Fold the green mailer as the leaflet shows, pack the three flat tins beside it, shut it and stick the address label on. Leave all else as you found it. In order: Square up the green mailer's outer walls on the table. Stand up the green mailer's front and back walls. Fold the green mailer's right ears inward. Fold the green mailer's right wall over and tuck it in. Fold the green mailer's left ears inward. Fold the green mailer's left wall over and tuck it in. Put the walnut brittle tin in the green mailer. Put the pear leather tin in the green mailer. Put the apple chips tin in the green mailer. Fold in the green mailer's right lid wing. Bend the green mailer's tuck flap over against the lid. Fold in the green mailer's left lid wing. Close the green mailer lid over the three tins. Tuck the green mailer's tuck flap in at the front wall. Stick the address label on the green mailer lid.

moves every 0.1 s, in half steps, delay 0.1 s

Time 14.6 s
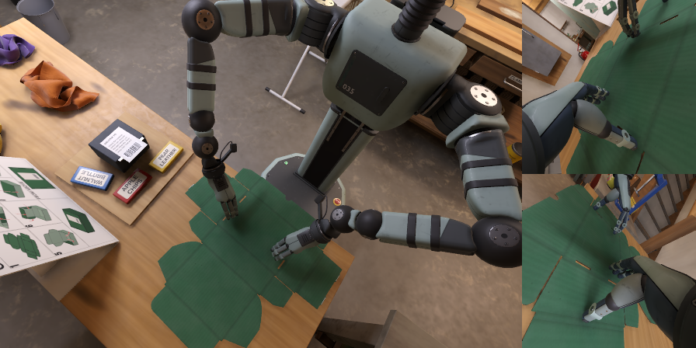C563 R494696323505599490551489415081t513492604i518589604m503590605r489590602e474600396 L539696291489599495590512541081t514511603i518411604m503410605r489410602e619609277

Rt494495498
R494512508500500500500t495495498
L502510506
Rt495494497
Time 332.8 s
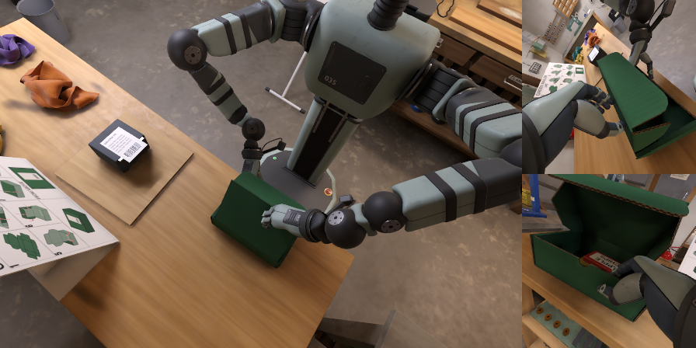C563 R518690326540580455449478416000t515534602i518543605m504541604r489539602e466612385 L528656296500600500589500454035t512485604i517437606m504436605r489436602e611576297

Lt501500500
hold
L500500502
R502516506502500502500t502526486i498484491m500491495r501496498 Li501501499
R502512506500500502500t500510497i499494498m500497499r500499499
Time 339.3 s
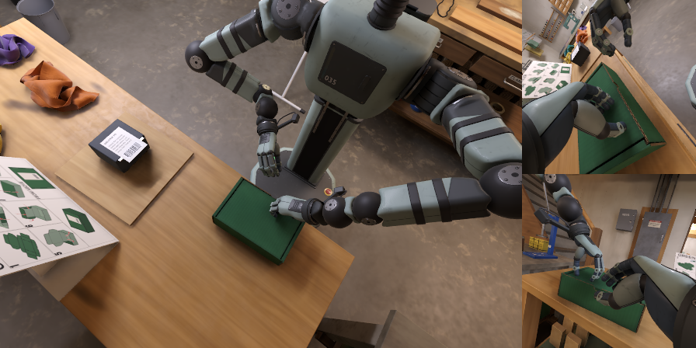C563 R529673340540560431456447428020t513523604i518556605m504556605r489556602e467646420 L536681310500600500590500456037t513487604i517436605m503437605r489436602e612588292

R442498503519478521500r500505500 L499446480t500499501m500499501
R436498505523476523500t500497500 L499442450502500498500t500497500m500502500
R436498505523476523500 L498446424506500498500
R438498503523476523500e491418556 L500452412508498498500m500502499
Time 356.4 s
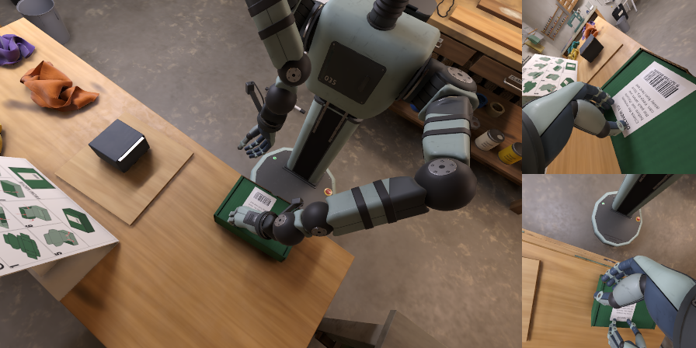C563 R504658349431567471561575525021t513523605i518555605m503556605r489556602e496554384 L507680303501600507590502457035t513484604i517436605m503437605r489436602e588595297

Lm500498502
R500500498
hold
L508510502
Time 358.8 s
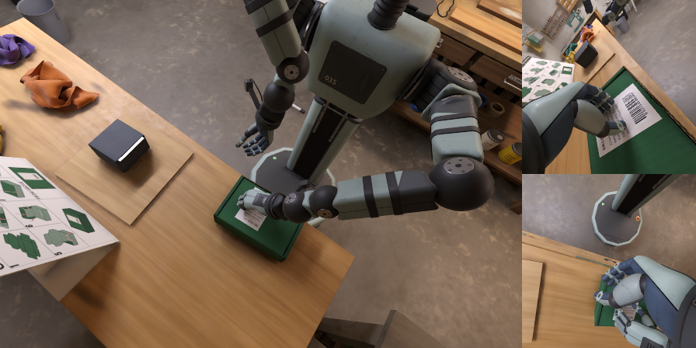C563 R503657350431566472562575525021t513523605i518555605m503556605r489556602e494554385 L512680314501600507591502458034t513484604i517436605m504438605r489436602e592592296

L486510467m499496502
L486510467
L488510469m499496502
L489512471t498501500
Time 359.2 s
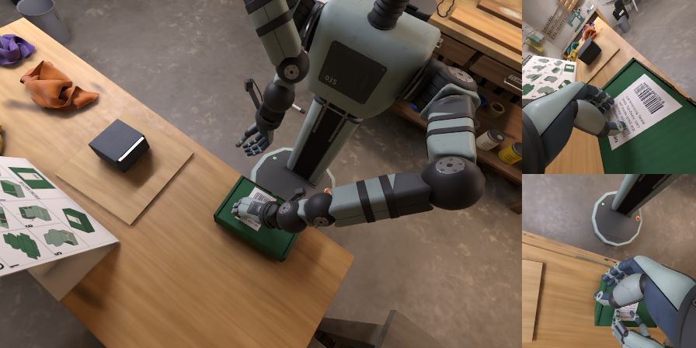C563 R503657350431566472562575525021t513523605i518555605m503556605r489556602e494554385 L509680308501600507591502458034t512484604i517436605m504438605r489436602e589594297

L493512478m499495502
Lt499501500
hold
hold
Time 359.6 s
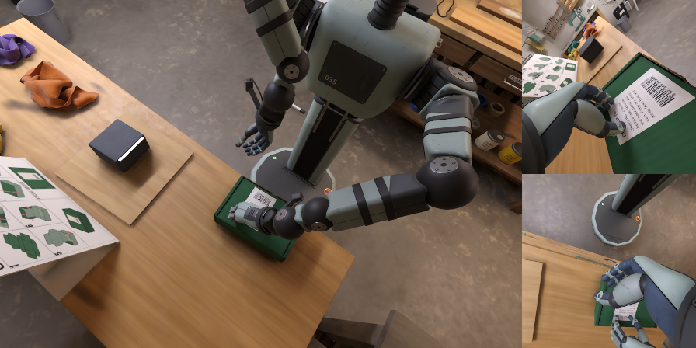C563 R503657350431566472562575525021t513523605i518555605m503556605r489556602e494554385 L508680306501600507591502458035t512484604i517436605m504438605r489436602e588594297

Rt500497500i500503500m500503500r500503500 L506484494t499505500i500497501m498491502r500497500
Rt500494500i500507500m500506500r500507500 L516456491t499509499i500494500m498487501r500493500
Rt500491500i500510500m500509500r500510500 L537436490t501511500i500491500m499488499r500490500e546456492
Rt500489500i500511500m500511500r500511500 L565434489t501511500i500489500m501492499r500489500e567456487
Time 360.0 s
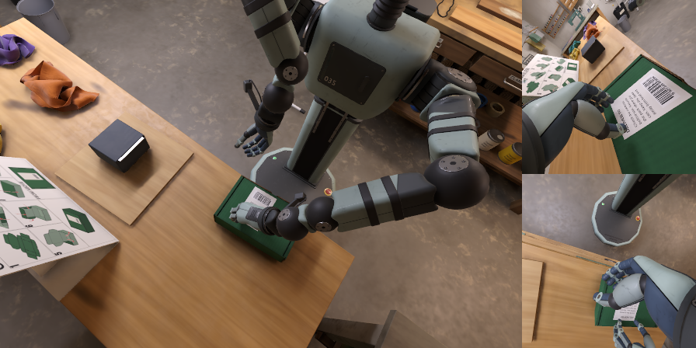C563 R503658349431567472562575525028t513519605i518560605m503560605r489560602e494554385 L510674304502600507591501459047t511489604i517433605m502428607r489432602e590591297

Rt500488500i500511500m500511500r500512500 L581442488t501511500i500489500m501493499r500489500e579460488
Rt500488500i500511500m500512500r500512500 L587454484t501511500i500489500m501493499r500489500
Rt500488500i500512500m500512500r500512500 L587460482t501511500i500490500m501491500r500489500
Rt500488500i500512500m500512500r500511500 L583460482t501510499i500492499m500491500r500490500
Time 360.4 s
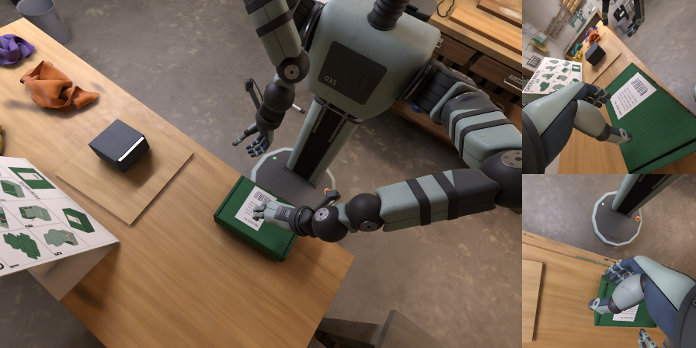C563 R503657350431566472562575525055t513506605i518573606m503573605r489574603e494554385 L527663300501600506591501459072t512503604i517419605m503418605r489418602e607582295

Rt500488499i500510500m500511500r500510500 L573466488t500506499i500494499
Rt500489498i500510499m500511500r500508500 L559472491
Rm500507500r500507499 L534484496
hold
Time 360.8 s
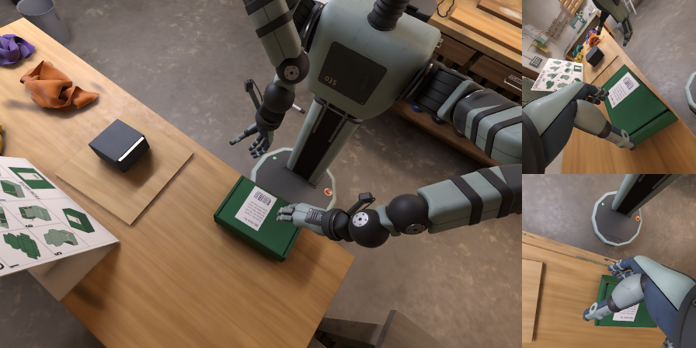C563 R503657350431566472562575525081t513491604i518588605m503589605r489587603e494554385 L541656297501600506591501459081t513511603i517411604m503411605r489410602e624576296

hold
hold
hold
hold
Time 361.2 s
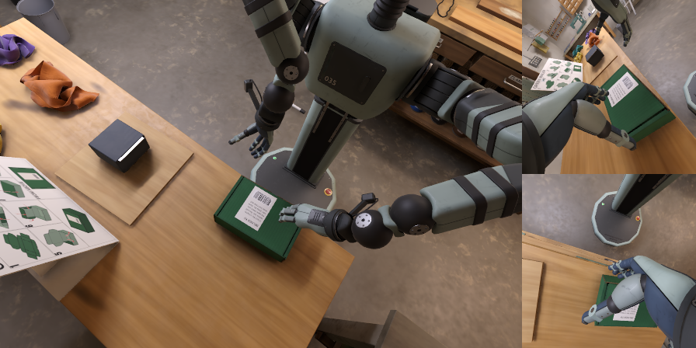C563 R503657350431567472562575525081t513490603i518588605m503589605r489589602e494554385 L541657297502600507591501459081t513511603i517411604m503411605r489410602e623576296

hold
R502500502 L500496504
R502500502
hold
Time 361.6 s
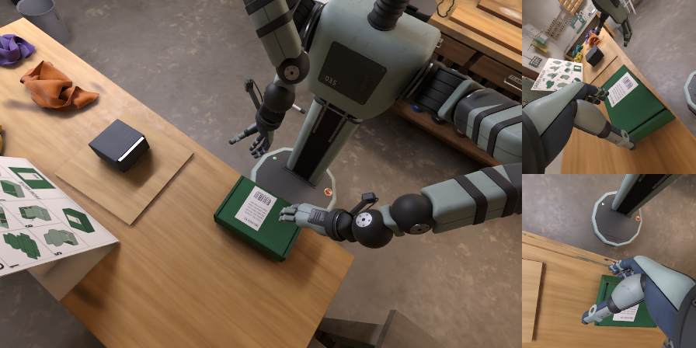C563 R503657350431566472562575525081t513489603i518588605m503589605r489589602e494554385 L541656297502600506591501459081t513511603i517411604m503411605r489410602e623576296

hold
hold
hold
hold
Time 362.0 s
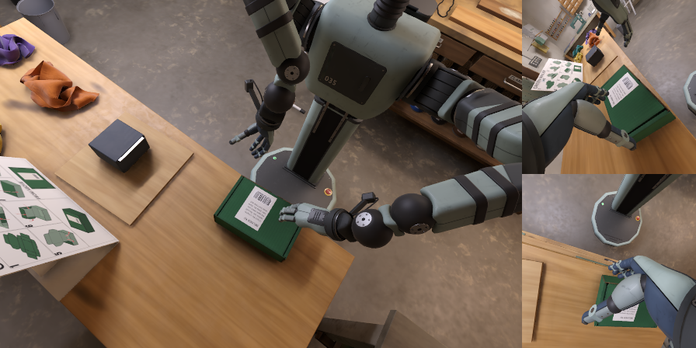C563 R503657350431566472562575525081t513489603i518588605m503589605r489589602e495554385 L541656297502600506591501459081t513511603i517411604m503411605r489410602e623576296

hold
hold
hold
hold
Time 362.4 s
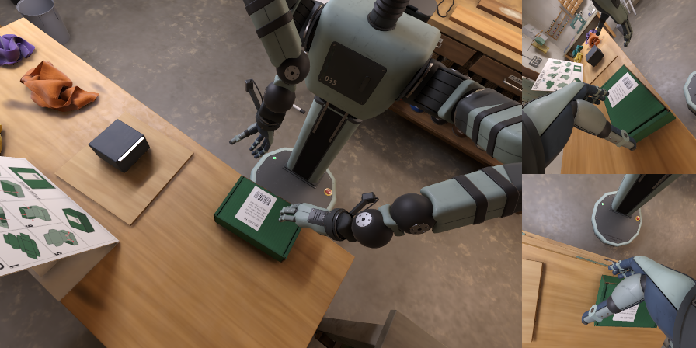C563 R503657350431566472562575525081t513489603i518588605m503589605r489589602e495554385 L541656297502600506591501459081t513511603i517411604m503411605r489410602e623576296

done
